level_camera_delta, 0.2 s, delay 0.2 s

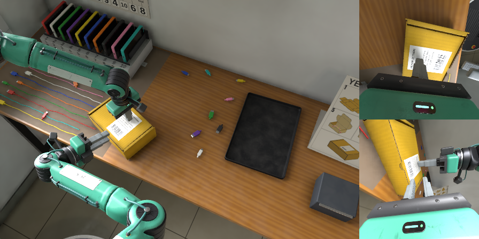R -296 930 491, 69 31 66, 22 -95 21, 22. L -226 954 585, -1 100 0, -72 0 -70, 0. Base. Camera 1044, -3 86 51, 100 4 0

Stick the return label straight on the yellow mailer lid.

R555471449500500500508 L492510491500500500500 B500500500
